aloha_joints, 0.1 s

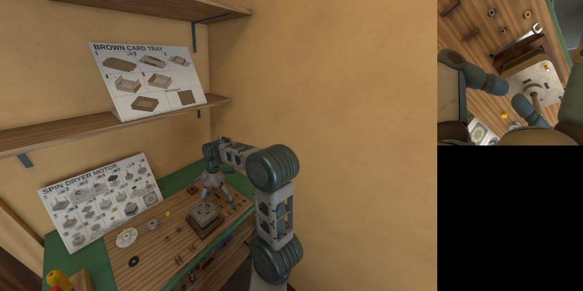R joints 43 -53 8 108 -2 61 -113, 531 -45 146, 5 3 -100, -56 83 0, 12, tips 0 -16 128, 120 0 142, 0 16 128, -120 0 142. Torso joints 584. Base. Camera 24 129 731, 80 -33 -50, -38 -93 0
[0.749, -0.922, 0.132, 1.892, -0.037, 1.068, -1.966, 0.08, 0.000, -0.016, 0.128, 0.120, 0.000, 0.142, 0.000, 0.016, 0.128, -0.120, 0.000, 0.142, 0.584, 0.000, 0.000, 0.000]

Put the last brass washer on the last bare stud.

[0.847, -0.933, 0.103, 2.022, -0.075, 0.936, -2.014, 0.08, 0.000, -0.015, 0.127, 0.123, 0.000, 0.139, 0.000, 0.016, 0.127, -0.123, 0.000, 0.139, 0.584, 0.000, 0.000, 0.000]
